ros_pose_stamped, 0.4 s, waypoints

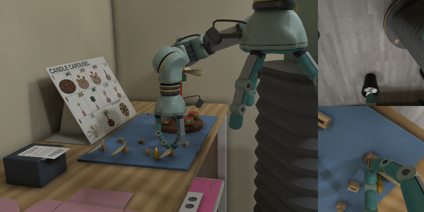R 425 -173 48, 0 0 -100, 45 89 0, 75, tips 0 -119 120, 7 4 147, -8 4 147. L 348 290 255, 0 0 -100, 0 -100 0, 142, tips 0 82 147, 71 -41 147, -71 -41 147. Base. Camera 590 781 389, -13 -96 -23, -99 15 -4
right_pose: {position: {x: 0.4250, y: -0.1726, z: 0.0483}, orientation: {x: 0.233, y: 0.973, z: -0.002, w: 0.001}}
right_gripper: {position: 0.0747}
right_thumb: {thumb_x: 0.0000, thumb_y: -0.1192, thumb_z: 0.1200}
right_index: {index_x: 0.0073, index_y: 0.0037, index_z: 0.1468}
right_middle: {middle_x: -0.0078, middle_y: 0.0038, middle_z: 0.1471}
left_pose: {position: {x: 0.3476, y: 0.2901, z: 0.2546}, orientation: {x: 1.000, y: 0.000, z: -0.001, w: 0.001}}
left_gripper: {position: 0.1421}
left_thumb: {thumb_x: 0.0000, thumb_y: 0.0820, thumb_z: 0.1466}
left_index: {index_x: 0.0711, index_y: -0.0411, index_z: 0.1465}
left_middle: {middle_x: -0.0711, middle_y: -0.0411, middle_z: 0.1465}
base: {forward: 0.0000, left: 0.0000, turn_left: 0.000}

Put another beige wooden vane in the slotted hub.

right_pose: {position: {x: 0.4111, y: -0.1953, z: 0.1933}, orientation: {x: 0.205, y: 0.979, z: -0.002, w: 0.001}}
right_gripper: {position: 0.0599}
right_thumb: {thumb_x: 0.0000, thumb_y: -0.1200, thumb_z: 0.1195}
right_index: {index_x: 0.0010, index_y: 0.0027, index_z: 0.1441}
right_middle: {middle_x: -0.0023, middle_y: 0.0031, middle_z: 0.1444}
left_pose: {position: {x: 0.3474, y: 0.2900, z: 0.2547}, orientation: {x: 1.000, y: 0.000, z: -0.001, w: 0.000}}
